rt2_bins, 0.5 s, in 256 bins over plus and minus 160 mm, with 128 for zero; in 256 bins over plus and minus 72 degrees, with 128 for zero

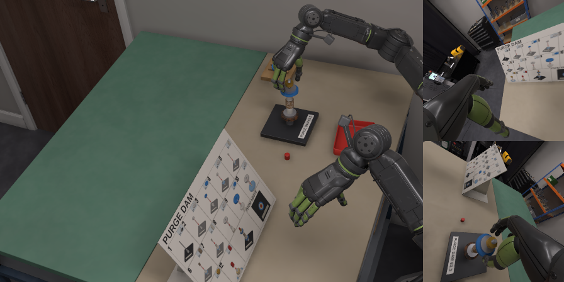R 394 -562 197, 0 0 -100, 91 42 0, 55, tips 15 12 125, 24 81 126, 6 82 126, -10 41 66, -21 39 60. L 525 75 364, 0 0 -100, -100 0 0, 96, tips 15 12 123, 21 -106 124, 4 -106 125, -13 -107 122, -28 -104 102. Base. Camera 838 887 1459, -8 -71 -70, -97 21 -10

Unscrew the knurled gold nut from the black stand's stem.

0 128 128 158 128 128 128 109 128 128 128 128 128 128 128 128 128 128 128 128 128 128 128 128 128 128 128 128 128 0 128 128 128 128 128 128 128 128 128 128 128 128 128 128 128 128 128 128
